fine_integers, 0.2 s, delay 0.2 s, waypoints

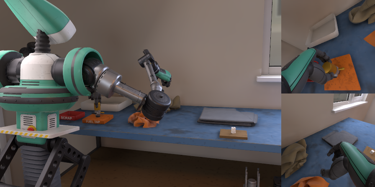R 524 -376 210, 50 28 -82, 50 -87 0, 30, tips 15 16 125, 15 77 126, 6 44 74, -10 40 67, -22 39 60. L 468 2 98, -1 -3 -100, -93 -37 2, 28, tips 14 -26 124, 24 -68 126, 6 -70 125, -10 -43 56, -22 -41 51. Base. Camera -859 -788 429, 92 36 -18, 36 -93 -4
52446,-37648,21029,-27606,-7371,-8805,2962,1539,1569,12469,1515,7676,12555,635,4386,7384,-983,4000,6658,-2159,3896,6006,46792,176,9786,25737,-17486,148,2795,1365,-2587,12425,2388,-6762,12581,603,-7004,12483,-1002,-4301,5603,-2170,-4147,5114,0,0,0

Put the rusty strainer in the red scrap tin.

52452,-37577,21035,-27600,-7473,-8892,2984,1525,1595,12469,1508,7695,12556,635,4383,7461,-988,4001,6665,-2155,3919,6023,46913,272,9874,30772,-4490,-199,1319,1642,-5121,11612,2145,-5390,12175,571,-6046,12103,-1015,-4329,5580,-2105,-4061,5191,40,-11,-5
